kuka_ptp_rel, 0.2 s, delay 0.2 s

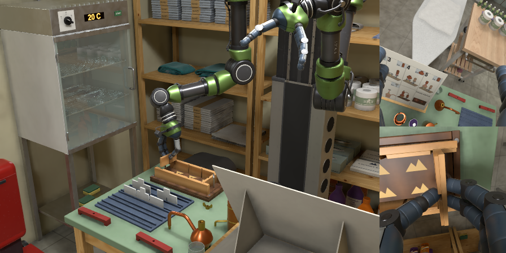R joints 33 -11 93 27 -101 51, 338 -342 884, 5 -12 -99, 10 -99 13, 4, tips 0 -12 145, 12 10 146, -12 9 146. L joints 16 12 147 46 -92 113, 548 252 1410, 80 10 -59, 31 -91 28, 126, tips 0 75 145, 12 -74 147, -12 -74 147. Torso joints 832. Base. Camera 1467 817 1626, -69 -63 -36, -67 74 -2

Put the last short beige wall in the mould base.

R: PTP_REL {A1 0.30, A2 -0.22, A3 -0.10, A4 -0.12, A5 0.15, A6 -0.41}
R: GRIP(0.0)
